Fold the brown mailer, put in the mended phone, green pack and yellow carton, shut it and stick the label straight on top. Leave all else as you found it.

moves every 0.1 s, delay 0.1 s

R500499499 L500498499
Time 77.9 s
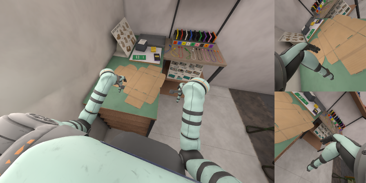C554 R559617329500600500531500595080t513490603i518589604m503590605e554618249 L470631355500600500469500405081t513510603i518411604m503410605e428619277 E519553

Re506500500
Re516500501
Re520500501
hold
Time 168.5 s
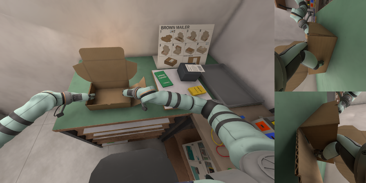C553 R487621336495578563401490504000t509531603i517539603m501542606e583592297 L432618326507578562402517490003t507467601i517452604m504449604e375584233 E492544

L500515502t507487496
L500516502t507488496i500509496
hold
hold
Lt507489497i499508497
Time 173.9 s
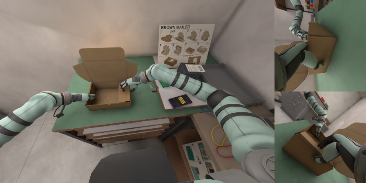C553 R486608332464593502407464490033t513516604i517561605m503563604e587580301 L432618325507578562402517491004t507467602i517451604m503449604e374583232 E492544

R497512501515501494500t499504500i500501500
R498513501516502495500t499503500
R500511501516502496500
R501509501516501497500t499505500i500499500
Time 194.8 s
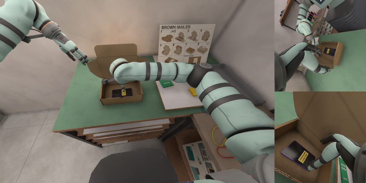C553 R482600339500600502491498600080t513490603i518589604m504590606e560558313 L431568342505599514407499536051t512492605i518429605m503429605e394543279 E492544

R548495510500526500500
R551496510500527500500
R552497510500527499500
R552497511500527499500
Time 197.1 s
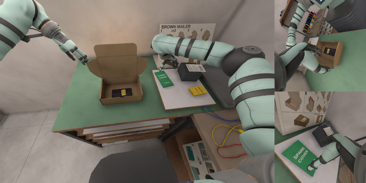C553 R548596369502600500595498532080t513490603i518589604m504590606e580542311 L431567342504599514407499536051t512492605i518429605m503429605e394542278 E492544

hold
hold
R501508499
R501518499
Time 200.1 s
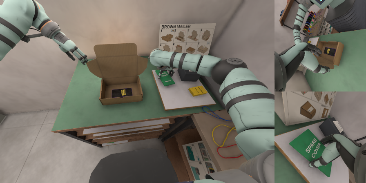C553 R548613368502600500595498532073t512498604i518584605m504584605e578552311 L431567342504599514407499536051t512492605i518429605m503429605e394542278 E492544

hold
hold
R500488497
R498476494
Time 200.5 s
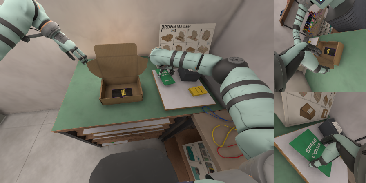C553 R548612369502600500595498532073t512498604i518584605m504584605e578551311 L431567342504599514407499536051t512492605i518429605m503429605e394542278 E492544

R493470486500497500500e500466500
R489470476500493500500e501451497
R488477469500486500500e509462493
R486486465499479500500e514481492
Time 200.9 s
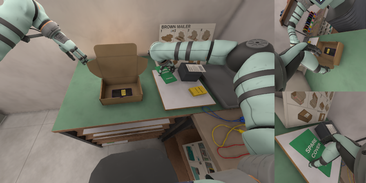C553 R545600361502600501592498540073t512498604i518584605m504584605e580537310 L431567342505599514407499536051t512492605i518429605m503429605e394542278 E492544

R481490462499476500500e514492493
R476491461499476500500e507495496
R467494467499476500500t502513501i499491502
R458496476499475500500
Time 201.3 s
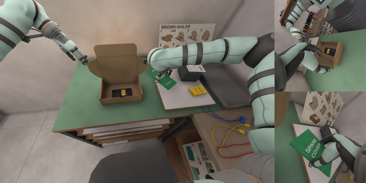C553 R535596346502600502572498569073t512498604i518584605m504584605e586531307 L430567342504599514407499536051t512492605i518429605m503429605e394543279 E492544

R452498486499476500500
R451499493500477500500
R450500496500477501500
R450500497500478501500
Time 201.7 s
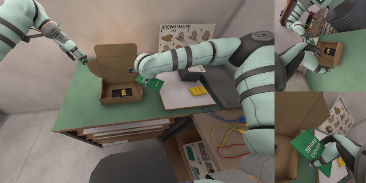C553 R515596340502600502542498591073t514498604i517584605m504584605e578532310 L431567342505599514407499536051t512492605i518429605m503429605e394543279 E492544

R451500497500478501500t499514501i500491501
R451501497500477501500
R452501497500477501500
R456503497500477501500
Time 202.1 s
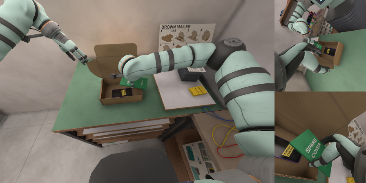C553 R493597339501600501510498600073t513498604i518583605m504584605e566538314 L431567342504599514407499536051t512492605i518429605m503429605e394543279 E492544

R462511498500481501500
R470521498500486501500
R482531498
R492537499501498501500
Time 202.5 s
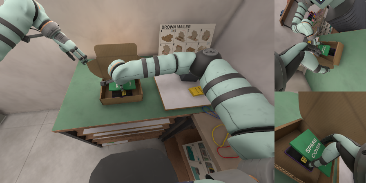C553 R477604338501600501485499599073t512498604i518583605m504584605e556547314 L431567342505599514407499536051t512492605i518429605m503429605e394543279 E492544

R498533499
R501525499
R502515499
R502508499t501510501i500493501m500497500
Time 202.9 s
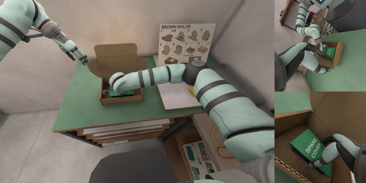C553 R476618337500600502484499599073t512498604i518583605m504584605e553557313 L431567342505599514407499536051t512492605i518429605m503429605e394542279 E492544

R501503499t500503500i500498500m500499500
Rt500499500i500501500m500501500
Rt500499500i500501500m500501500
Rt500498500i500502500m500502500
Rt500498500i500502500m500503500
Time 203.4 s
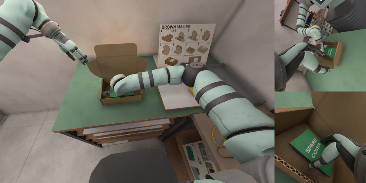C553 R476619338500600502484498599077t512496604i518585605m504585605e553558313 L431567342505599514407499536051t512492605i518429605m503429605e394543279 E492544

Rt500494499i500504499m500503500
Rm500503500
Ri500501500
hold
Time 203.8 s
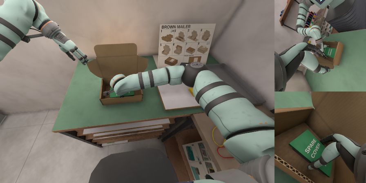C553 R476619338500600502484498599080t512491603i518589604m504589605e553558313 L431567342505599514407499536051t512492605i518429605m503429605e394543279 E492544

hold
hold
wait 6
R502499499
hold
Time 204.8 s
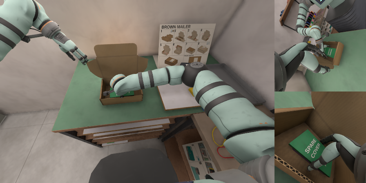C553 R476619338500600502484498599080t512490603i518589604m504590605e553558313 L431567342505599514407499536051t512492605i518429605m503429605e394543279 E492544

hold
hold
R501487499
R501474499
R504462499
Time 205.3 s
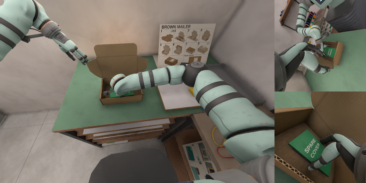C553 R476618338500600502484498599080t512490603i518589604m504590605e554557313 L431567342505599514407499536051t512492605i518429605m503429605e394543279 E492544

R508455499t501508502i500498501m500497500
R523460500500499500500t500509502i500496501m500495500
R538471500t500508501i500495501
R547484499499499500500i500497500m500495500
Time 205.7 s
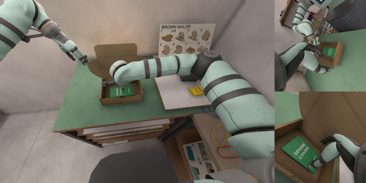C553 R481601338500600502483498599079t513495604i518586605m504587605e560547314 L431567342505599514407499536051t512492605i518429605m503429605e395543279 E492544

R551494500i500500499m500495500
R553498500500499500500i500502499m500496500
R553498500500498499500i500503498
R552498499i500503498m500499500
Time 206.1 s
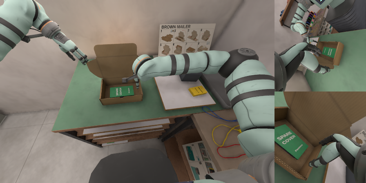C553 R499597339499600502482498598069t512499605i518579607m504582605e581544310 L431567342505599514407499536051t512492605i518429605m503429605e394543279 E492544

R552498499500499500500i500504498
R552498500500499500500t500504501i500505499m500499500
R552498500500499499500t501500500i500506498
R551498500499499499500t500499500i500502499
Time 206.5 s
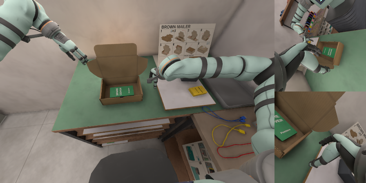C553 R525596339499600502479498598068t512500605i517580607m504580605e603542299 L431567342505599514407499536051t512492605i518429605m503429605e394543279 E492544

R551498500499499500500i500501499
R551498500500499500500i500501499
R551497500500498500500
R551497500i500503498
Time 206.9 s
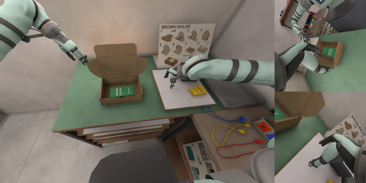C553 R547596340500600502478498597068t513499605i517579607m504580605e619538283 L430567342505599514407499536051t512492605i518429605m503429605e394543279 E492544

R551498499500499499500t500501500i500507498
R551498499500499499500t500505501i500505499m500498500
R551497500500499500500t500510501i500501500m500497500
R551497500500499500500t500511501i500498501m500496500
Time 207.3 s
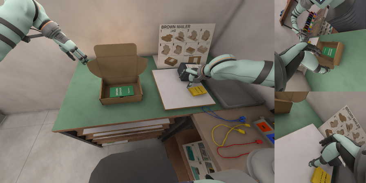C553 R570596341500600502475498597067t513500605i517582606m504579605e626531266 L430567342504599514407499536051t512492605i518429605m503429605e394543279 E492544

R550500500500498499500t500508500i500497501
R546509500t500492499i501504499m500503500
R539519500t500489499i501502499
R524523499500499500500i500502499
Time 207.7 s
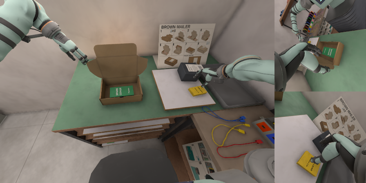C553 R592597342500600502474498596058t513508606i517581607m504577605e628526257 L430567342504599514407499536051t512492605i518429605m503429605e394543279 E492544

R509522499i500499499
R501513499i500498499
R499503498t500503500i500500501m500499500
Rt500508501i500498501m500497500
